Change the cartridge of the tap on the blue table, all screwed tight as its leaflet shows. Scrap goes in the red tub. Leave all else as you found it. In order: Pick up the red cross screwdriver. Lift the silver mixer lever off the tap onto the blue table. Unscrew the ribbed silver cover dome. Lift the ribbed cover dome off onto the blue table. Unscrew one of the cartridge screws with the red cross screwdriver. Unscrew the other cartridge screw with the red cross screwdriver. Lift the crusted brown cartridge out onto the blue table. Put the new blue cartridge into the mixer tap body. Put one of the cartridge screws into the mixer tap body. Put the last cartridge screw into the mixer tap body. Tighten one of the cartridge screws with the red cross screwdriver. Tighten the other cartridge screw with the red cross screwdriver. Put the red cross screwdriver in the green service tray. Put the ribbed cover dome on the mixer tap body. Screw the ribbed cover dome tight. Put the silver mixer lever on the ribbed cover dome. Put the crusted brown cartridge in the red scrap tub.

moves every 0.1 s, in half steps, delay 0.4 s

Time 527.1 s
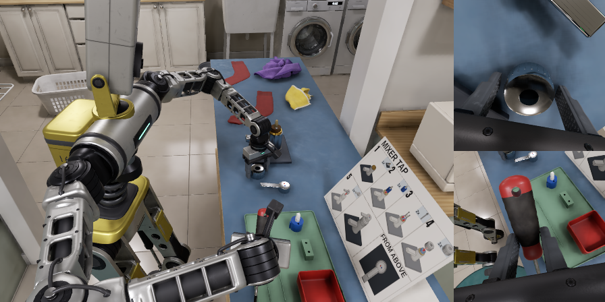C538 R517653366513571570598500482029e440617308 L526716495500600500413500450072e479644546

R507508584 L498412445468596489500e507480499
R509510601 L499412441467596485500e511478498
R506510609 L499412441465594478500e512484495
R507510611 L496412440464592473500
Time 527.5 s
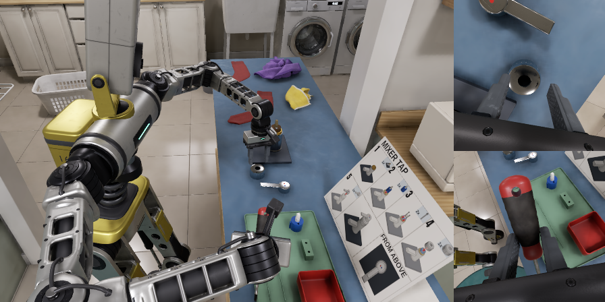C538 R517653368513571570598500482029e441617308 L526699490499599490402497479050e478638549

R507510611 L498412442463590469500
R507514611e566484545 L498410442462588465500
R509512612e568480552 L498410442462584459500
R507510611e567480560 L498410442461580455500
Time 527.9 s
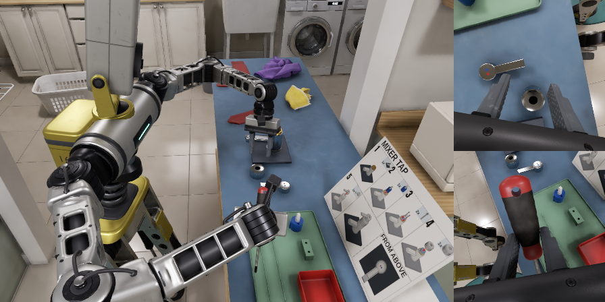C538 R518655388513571569598500482029e450615312 L526680478495595468412511546050e480634548

R508510608e564486563 L498410442463572455500
R509510601500500500500e560486567 L498416442469560458500
R507506581e546486558 L497446438481534474500
R505504558e531488545 L494486438492512491500
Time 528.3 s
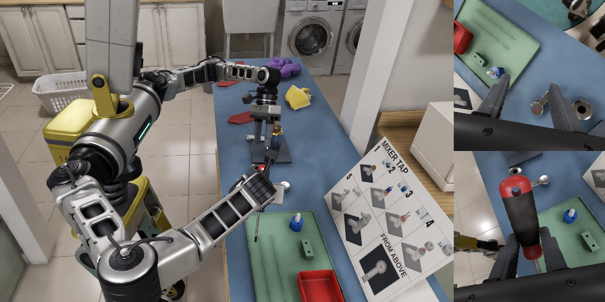C538 R520658412513571569598500482029e464612321 L525660466491585448463546581050e483634546

R503502530501500499500e515496522 L492518445
Re505498509 L492536456
L493542460
L494542464
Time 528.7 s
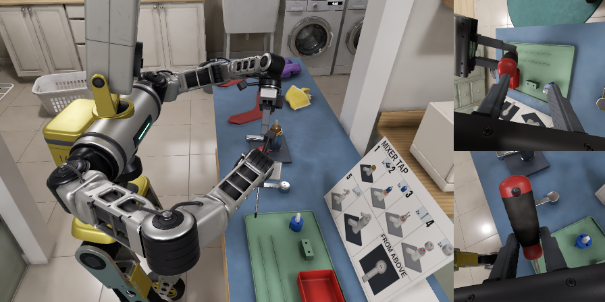C538 R521660432512571569598500482029e476609334 L524644453488575435513566574050e490634540

L494534470
L495524480
L498512489
L500504497
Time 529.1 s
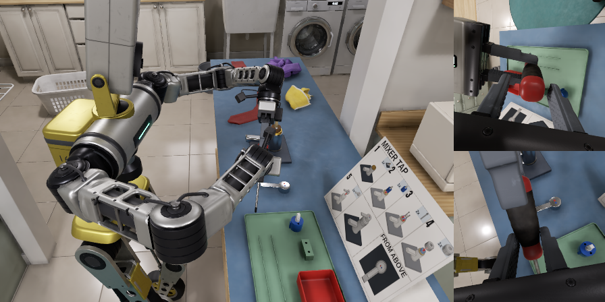C538 R522660436513571569598500482029e478608337 L523649444488575434513567573050e494637535

hold
hold
L501500501
L501500501500500500460
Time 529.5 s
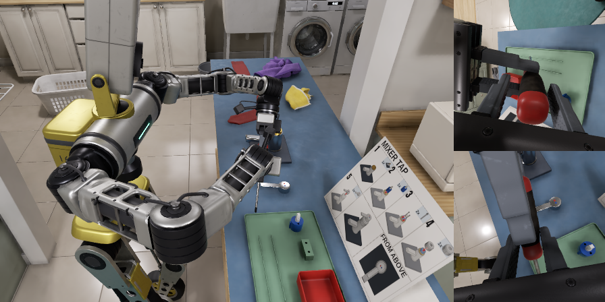C538 R522660436513571569598500482029e478608337 L522655438488574434513567573050e495640533

L500500503500500500460
L500500503500500500460
L500500500500500500490
L500500500500500500490
L499500499500500500490
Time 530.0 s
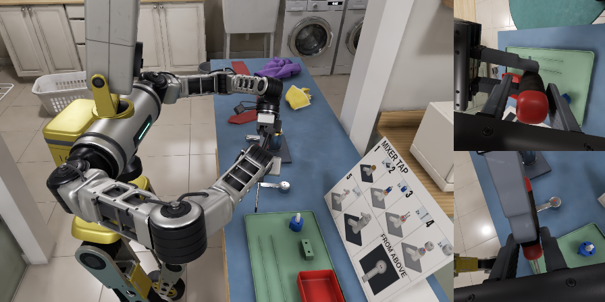C538 R522660436513571569598500482029e478608337 L522656438488575435513567573031e495640533

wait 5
R501500501500500500526
hold
hold
hold
hold
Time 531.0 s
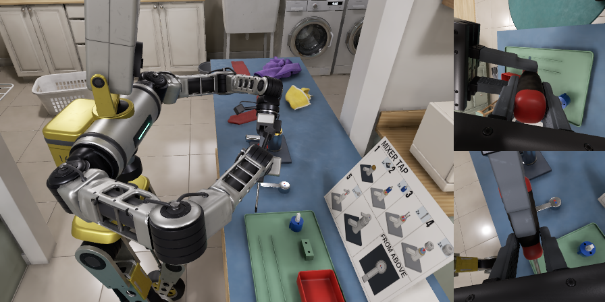C538 R522660436513571570598500482029e478608337 L522656438488575435513567573029e494640533

hold
R496484484
R493468463 L503498506
R491458437 L506494524504498502500
R491462420 L512488549511494503500
R492476409 L519482576517490503500
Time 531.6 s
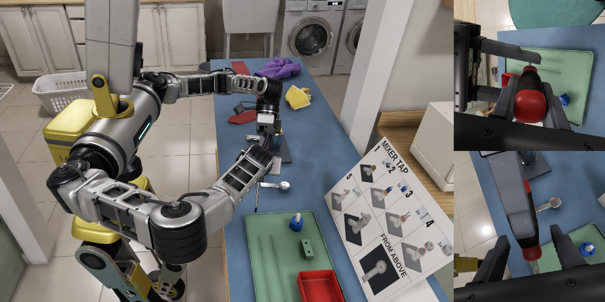C538 R522660436513571570598500482055e478608337 L522656438488575435513567573029e495640533

R494492402 L524480593523490504500e479464533
R492502401 L525478600523488504500
R494504399 L525476603523488504500
R495504401 L526476604523488504500
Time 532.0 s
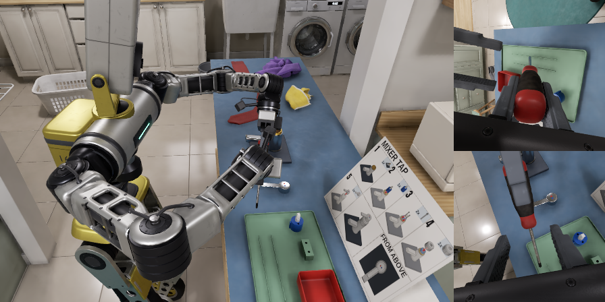C538 R520653424513571570598500482055e471607328 L523655443488577437511564576029e493638535

R496504399499500501500e443512465 L526476604525488504500
R495504401 L525478603524486502500
R495502401 L526478604524486502500
R493502405 L526476604523486501500
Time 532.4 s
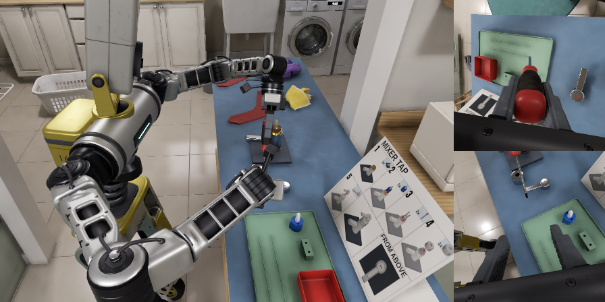C538 R519652403513570570598500482055e458612317 L528650464491586449502551586029e489631541

R496502411e478506491 L526476604524486499500e488468511
R495502430 L526478604524486499500e487462509
R496502452 L527480606524486499500e488462508
R498502474 L527486606523486498500e490464507
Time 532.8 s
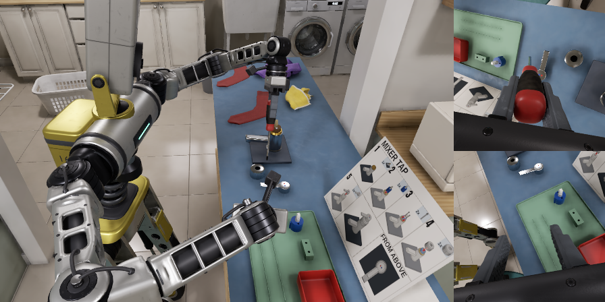C538 R518652385512571570598500482055e447615310 L533646483493592462494538592029e486627544

L527490606523484498500e487470507
L526496607523484498500e490480504
R500498500 L526502601521486497500e496488501
L520518577517490498500e494500503
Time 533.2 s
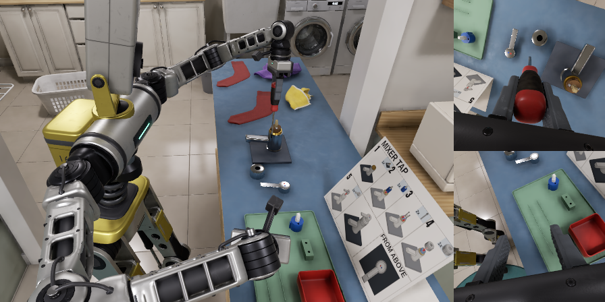C538 R517653367512571570598500482055e441616308 L539640508496598479483520597029e483620547

L514534550511494498500e493504507
L508538523e491510508
L504530507
L501516499
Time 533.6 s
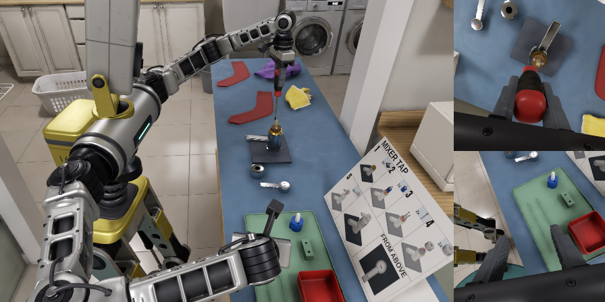C538 R517653366512571570598500482055e440616308 L545639531499600494472505596029e481615548

hold
L499500499
hold
L500502500500502500500
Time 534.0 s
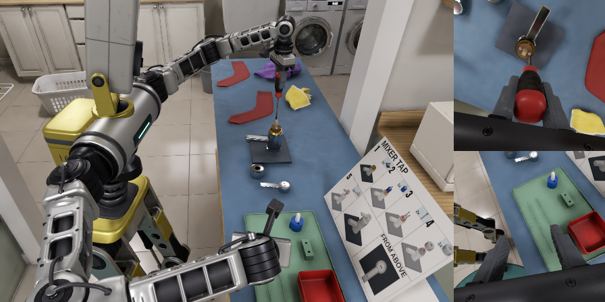C538 R517653366512571570598500482055e440616308 L546646538500600499470501595029e480617549

L501508499500518500500
L500514497501532501500
L499514499501530501500
L499514499500520500500
L500516500
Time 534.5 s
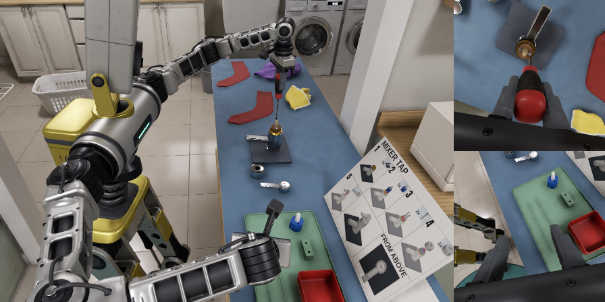C538 R517653366512571570598500482055e440616308 L546647537500600499470501595029e480617549

L500516500500494500500
L500510500500452500500
L500506500500410500500
L501506501499388501500
